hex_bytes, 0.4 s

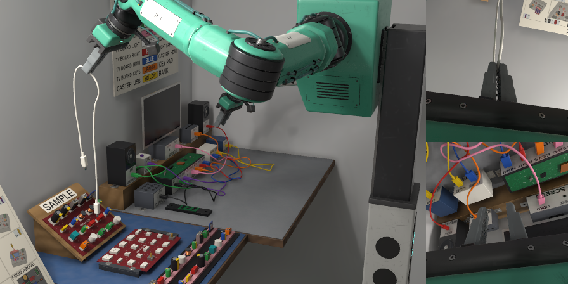R 34 608 2282, -40 87 29, -58 0 -81, 27. L -284 250 1423, -60 76 23, -36 0 -93, 3. Base. Camera 803, 0 29 96, 100 -1 0

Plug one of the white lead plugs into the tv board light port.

800800800800800800C18800800800800800800FFF800800800
